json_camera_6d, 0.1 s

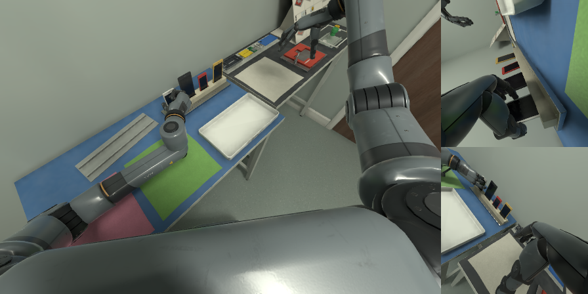R 282 -355 610, -2 50 87, -90 -39 21, 96, tips 17 -13 122, 29 106 123, 6 107 125, -18 107 121. L -190 -187 646, -66 -45 60, -68 69 -23, 34, tips 16 -11 124, 26 -78 125, 6 -45 63, -13 -42 57. Base. Camera 542, 0 -50 -86
{"right": {"position": [0.282, -0.355, 0.610], "rotation": [-0.441, 0.775, -0.453, -0.897, -0.389, 0.207], "gripper": 0.096, "thumb": [0.017, -0.013, 0.122], "index": [0.029, 0.106, 0.123], "middle": [0.006, 0.107, 0.125], "ring": [-0.018, 0.107, 0.121]}, "left": {"position": [-0.190, -0.187, 0.646], "rotation": [0.312, 0.559, 0.768, -0.683, 0.694, -0.228], "gripper": 0.034, "thumb": [0.016, -0.011, 0.124], "index": [0.026, -0.078, 0.125], "middle": [0.006, -0.045, 0.063], "ring": [-0.013, -0.042, 0.057]}, "base": [0.000, 0.000, 0.000]}

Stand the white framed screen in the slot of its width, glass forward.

{"right": {"position": [0.283, -0.356, 0.610], "rotation": [-0.441, 0.775, -0.453, -0.897, -0.389, 0.208], "gripper": 0.096, "thumb": [0.017, -0.013, 0.122], "index": [0.029, 0.106, 0.124], "middle": [0.006, 0.107, 0.125], "ring": [-0.018, 0.107, 0.121]}, "left": {"position": [-0.190, -0.187, 0.646], "rotation": [0.311, 0.559, 0.768, -0.683, 0.694, -0.228], "gripper": 0.039, "thumb": [0.016, -0.008, 0.124], "index": [0.027, -0.083, 0.125], "middle": [0.006, -0.044, 0.069], "ring": [-0.013, -0.041, 0.061]}, "base": [0.000, 0.000, 0.000]}
